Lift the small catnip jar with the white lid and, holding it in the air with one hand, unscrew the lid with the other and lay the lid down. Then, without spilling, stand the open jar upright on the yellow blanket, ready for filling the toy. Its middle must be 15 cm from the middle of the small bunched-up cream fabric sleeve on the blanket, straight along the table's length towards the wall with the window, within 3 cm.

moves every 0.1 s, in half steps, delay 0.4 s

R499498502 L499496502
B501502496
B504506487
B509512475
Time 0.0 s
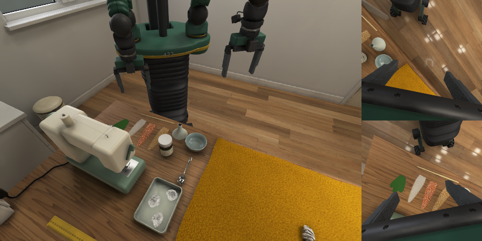C546 R447615410500600500598500522110e435492465 L557590402500600500597500522110e533499474

L504500501 B513518463
B517523452
B520526443
B523529436
B525532431
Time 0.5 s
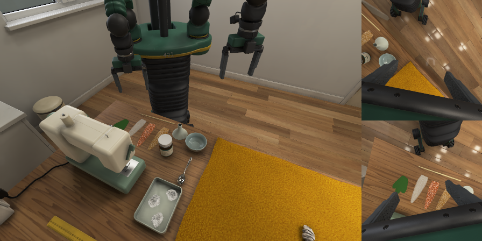C546 R444615410500600500599500517110e435492465 L554589396500600500599500517110e534499470

L499498502 B527533427
B527533426
B526533427
B525532431
B523529437
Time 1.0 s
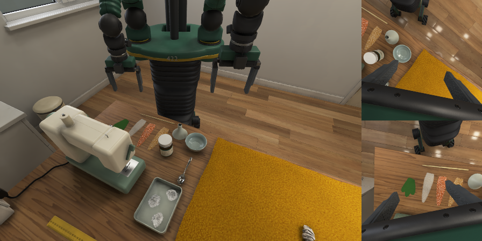C546 R437615409500600500600500492110e441492465 L540590370500600500600500493110e538499447

B520525444
B516521453
B512517464
B508511476
B504505489
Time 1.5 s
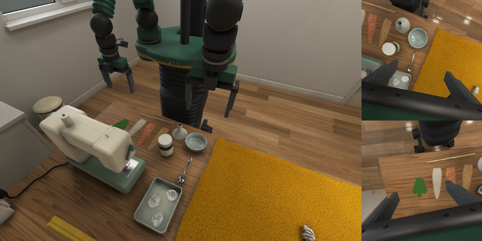C546 R428615411500600500594500466110e447492464 L518590345500600500594500467110e536499420

hold
hold
hold
hold
hold
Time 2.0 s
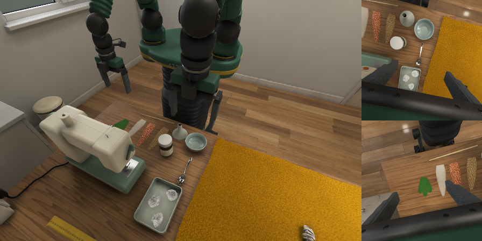C546 R425615412500600500590500457110e449492463 L507590338500600500590500457110e532499409

R511494493500512500472 L501510506507490504500
R520490485500528500500 L498524512518480507500
R529488475500542500500 L499538514527468512500
R535486467500550500500 L496546517534460515500
R539484465500554500500 L496550517537456518500
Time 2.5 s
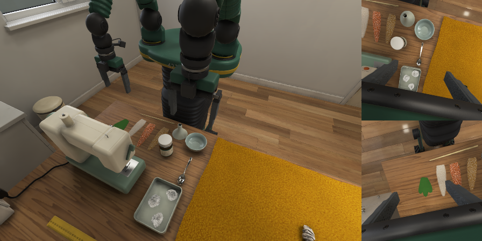C546 R425615412500600500590500456110e449492463 L507590338500600501591500458110e532499409

R541482464500556500500 L496550517537456518500
R539484465500556500500 L495550519536456517500
R541484466500556500500 L495548519536458517500
R538484467497556500500 L493548518537458518500
R539484465497556500500 L493546515537456518500
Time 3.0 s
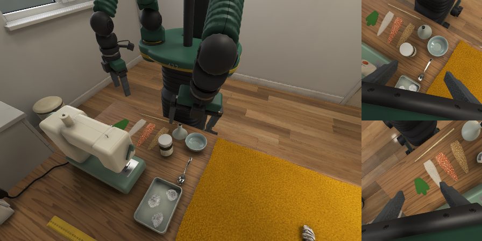C546 R433612404500600500564500423082e453492460 L506602342483595526598519493110e533507398

R539484465500556500500 L493546515536456517500
R540484468500556500500 L494546513536456517500
R538484467498556499500 L493546512536456517500
R538484467498556499500e510510482 L493544512536456517500
R538484467500556500500e501512480 L492544509536456517500
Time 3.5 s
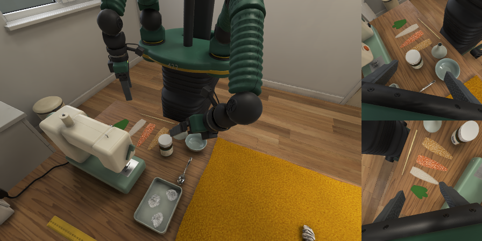C546 R444608394500600500517500402082e459493457 L504616346455578544587528540110e540521385

R538484467500556500500e498512480 L494546508536456517500
R538484467500556500500e498512480 L494546508537456515500
R537484468498554499500e498512480 L494542508536458517500
R530486473498546499500e500512482 L495536506528464513500
R521490481500534500500e503510484 L498526506521474509500
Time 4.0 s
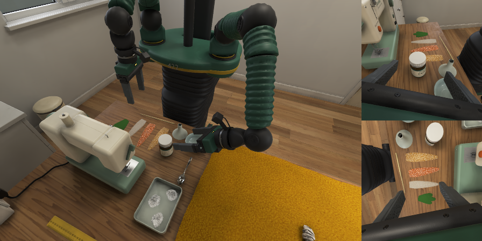C546 R455605385500600501466500406082e462496452 L502629348427554542559519578110e550535377

R510494490499518502500 L497512503512486505500
hold
R497496503498500499500
R497496503
hold
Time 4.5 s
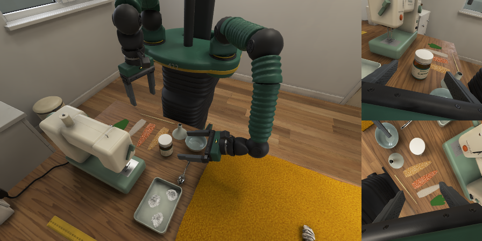C546 R463602377500600501432500427082e463499448 L501639349410534528530500595110e559549374

R500498503
hold
R499496504 L499496504
R498494506 L498494506
hold
hold
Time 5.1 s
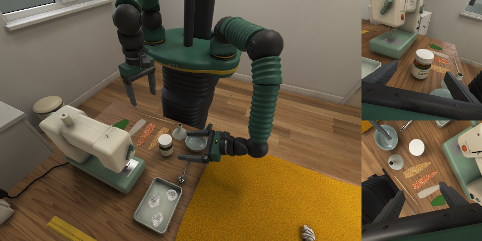C546 R463602377500600500431500427082e463499448 L501639349410534528530500596110e560550373

hold
L485506508500498500470
L467514514
L451524519500500500500
L440532523
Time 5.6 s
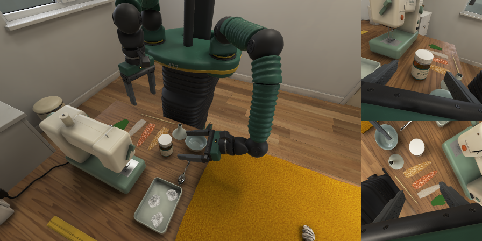C546 R463601377500600500431500427082e463498448 L501639350410534528530500596110e560549374

L437534526
L441532524
L451526519
L460520516
L470514514
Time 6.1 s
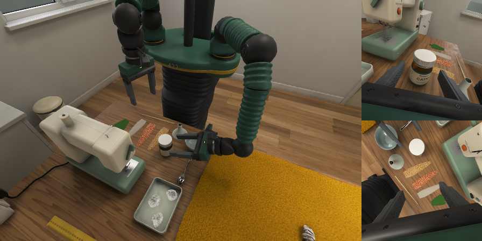C546 R463602377500600500431500427082e463498448 L490645354410534528529500596080e556553373

L478508511
L488504505
hold
L500496503
L500496503500500500460
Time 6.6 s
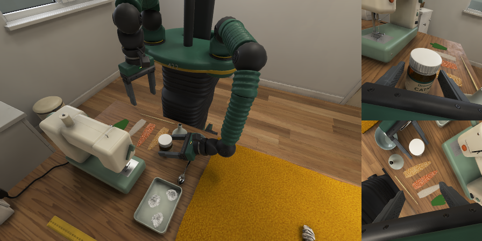C546 R463602377500600500431500427082e463498448 L479652358410534528529500596080e551558372

L500496503500500500460
L500496503500500500460
L500496503500500500460
L499496502500500500490
L499498502500500500490
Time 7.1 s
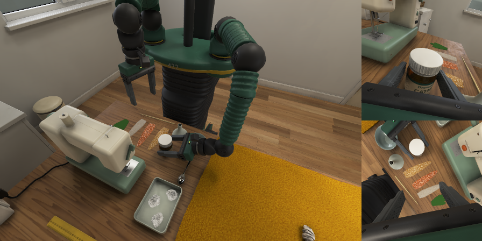C546 R463602377500600500431500427082e463498448 L478652358410534527529500596066e550558372

L500498503500500500490
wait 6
R513502490 L499488502
R529506475e497522472 L499476502
R546512460e498532459 L500466500
R555514449e502540450 L502462501
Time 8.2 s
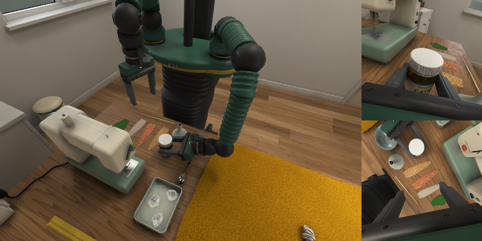C546 R463602377500600500431500427082e463498448 L478652358410534528529500596059e550559372

R560518446e503548446 L503458500
R560522446e503556446 L506454499
R556530448e503562446 L511448496499498502500
R552534452e507564448 L516448493
R542532462e510558456 L519458493
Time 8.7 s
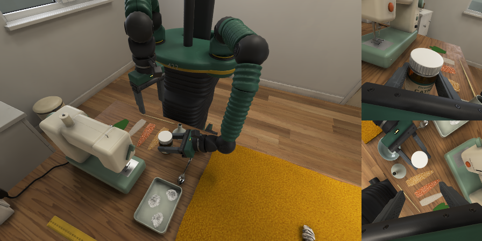C546 R473605367500600501431500427082e463504440 L478646358410534527529499596059e551553372

R530526473e510546469 L519470493500500500500
R516514487e504528483 L513484497
L504492501
R497498503
hold
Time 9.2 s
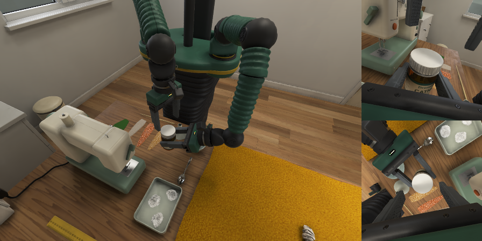C546 R487613355500600501431500428082e465520427 L482635355410534526528500596059e553543374

hold
R500496503
hold
R500494503
hold
hold
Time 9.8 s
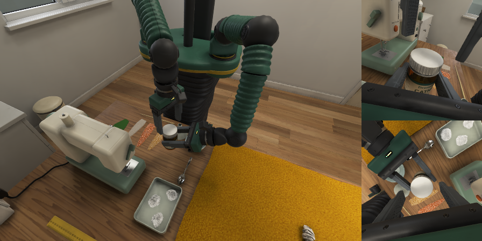C546 R488615354500600500431500427082e465523425 L484634355410534526528500596059e554542375

hold
R497514503
R499532504
R500538503
R500530503
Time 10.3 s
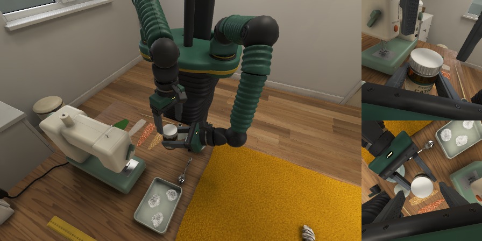C546 R488614353500600500431500427082e466523425 L484634355410534526528500596059e554542375

R499516502
hold
hold
R499496504500500500460
R500496503500500500460
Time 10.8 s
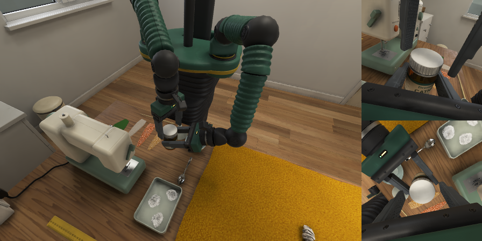C546 R488622353500600500431500427082e466525424 L484634355410534526528500596059e554542375

R500496503500500500460
R499496504500500500460
R499496504500500500490
R499496504500500500490
R500496503500500500490
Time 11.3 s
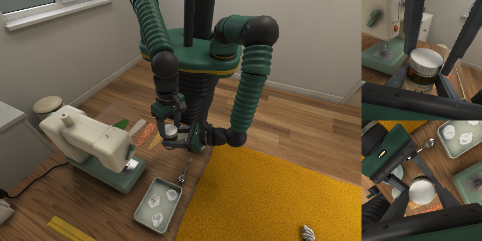C546 R488623353500600500431500427058e466526423 L484634355410534526528500596059e554542375

hold
hold
R499498504
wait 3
R499496504500478500500
R499496504500450500500
R501496506500416500500
R499496504500392500500
R499496504500382500500e472514490
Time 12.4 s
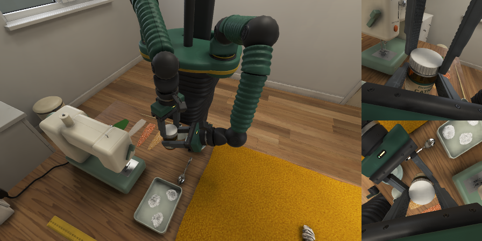C546 R488623353500600500431500427057e466526423 L484634355410534526528500596059e554542375

R497496503501386498500
R499496502501388498500
R500496503501388498500
R500496503500390500500
R500496503498390499500
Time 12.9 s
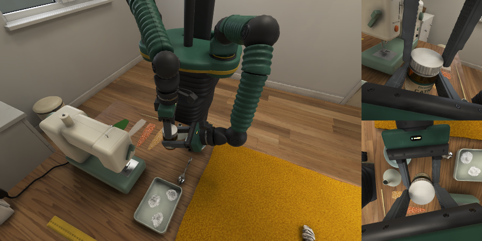C546 R489622354499600500498500400057e462527423 L484634355410534526527500596059e554542375

R499496502500388497500
R499496502501388498500
R500496503500388500500e481520492
R502496501500390500500
R502496501501390498500
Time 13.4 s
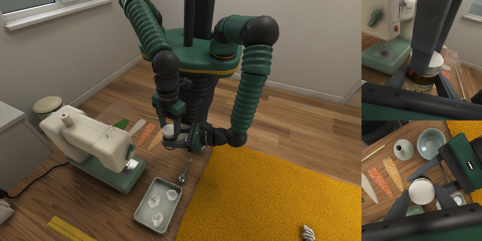C546 R488622354499600500584500446057e457529422 L484634355410534526527500596059e554542375

R500496503501388498500
R500496503501388498500
R502496504501388498500
R503496503501388498500e489522494
R503496503501388498500
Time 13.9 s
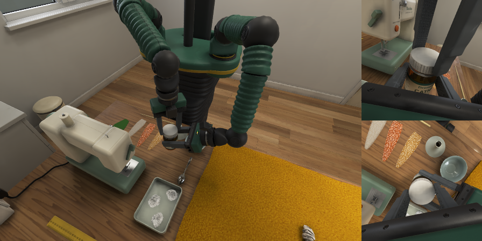C546 R488622353499600500590501544057e453532420 L484634355409534526527499596059e554542375

R502496504501390498500
R502496504500390500500e489520494
R503496505500388500500
R502496504501390498500
R502496504501402498500
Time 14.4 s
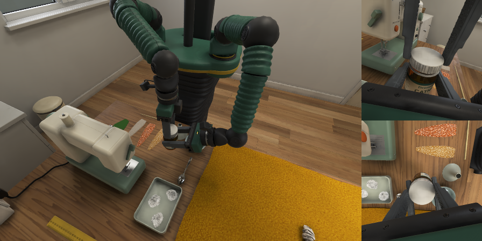C546 R488622353500600500509500600057e449536420 L484634355409533526527499596059e554542375

R502496504500418500500
R502490504500438500500
R502486504500456500500
R501488506500478500500
hold
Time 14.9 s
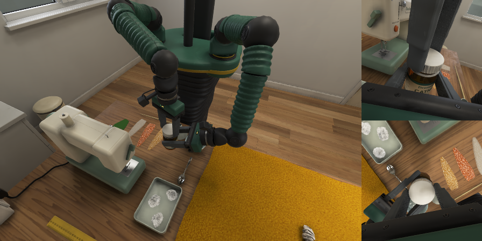C546 R488622353500600500422500563057e447539419 L484634355409534526528500596059e554542375

hold
R500496503501500498500
hold
hold
R499482504e500502500
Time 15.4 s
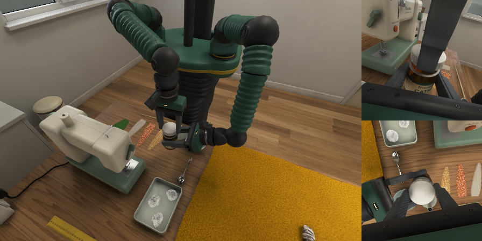C546 R488620353499600500406500533057e446539419 L484634355410534526528500596059e554542375

R499468504e500498500 L500498500
R496468505 L516498487501492498500
R495478506 L536498470500482500500e520502501
R492486509 L558500449500474500500
R490496510 L572500435500468500500
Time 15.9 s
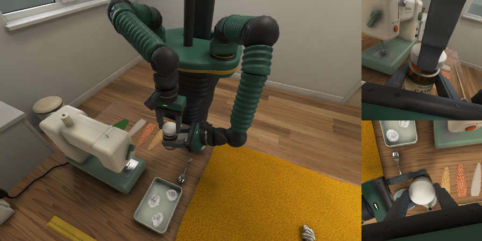C546 R488619353500600500405500533057e446539419 L484634355410534526528500596059e554542375

R490520510 L579500430500464500500
R491550511 L580500431500464500500
R490578510 L580500431498464499500
R488598508 L579500430498464499500
R490608510 L580500429500464500500
